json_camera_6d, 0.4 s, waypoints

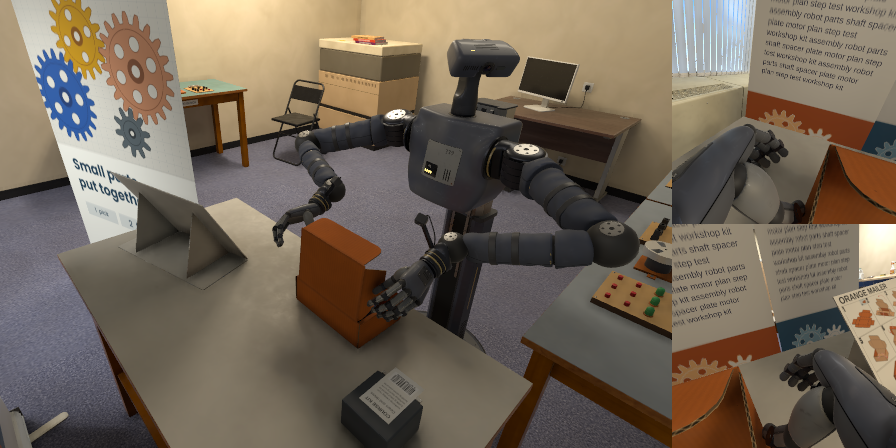R -115 52 1096, -7 91 -40, -96 -17 -23, 57, tips 16 11 124, 21 83 125, 4 83 125, -12 84 122, -28 86 109. L 91 166 901, -82 49 30, 20 -26 95, 58, tips 15 -10 124, 21 -83 125, 4 -83 125, -13 -83 122, -28 -86 109. Base. Camera 1559, 3 -87 -49
{"right": {"position": [-0.115, 0.052, 1.096], "rotation": [0.275, -0.373, -0.886, -0.959, -0.170, -0.227], "gripper": 0.057, "thumb": [0.016, 0.011, 0.124], "index": [0.021, 0.083, 0.125], "middle": [0.004, 0.083, 0.125], "ring": [-0.012, 0.084, 0.122], "little": [-0.028, 0.086, 0.109]}, "left": {"position": [0.091, 0.166, 0.901], "rotation": [-0.545, -0.830, -0.117, 0.195, -0.262, 0.945], "gripper": 0.058, "thumb": [0.015, -0.010, 0.124], "index": [0.021, -0.083, 0.125], "middle": [0.004, -0.083, 0.125], "ring": [-0.013, -0.083, 0.122], "little": [-0.028, -0.086, 0.109]}, "base": [0.000, 0.000, 0.000]}

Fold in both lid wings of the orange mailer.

{"right": {"position": [-0.107, 0.061, 1.084], "rotation": [0.331, -0.412, -0.849, -0.926, 0.032, -0.376], "gripper": 0.061, "thumb": [0.017, 0.008, 0.124], "index": [0.021, 0.083, 0.125], "middle": [0.004, 0.083, 0.125], "ring": [-0.012, 0.085, 0.122], "little": [-0.028, 0.086, 0.109]}, "left": {"position": [0.075, 0.162, 0.910], "rotation": [-0.482, -0.873, -0.080, 0.423, -0.312, 0.851], "gripper": 0.060, "thumb": [0.017, -0.008, 0.124], "index": [0.021, -0.083, 0.125], "middle": [0.004, -0.083, 0.125], "ring": [-0.013, -0.084, 0.122], "little": [-0.027, -0.086, 0.109]}, "base": [0.000, 0.000, 0.000]}
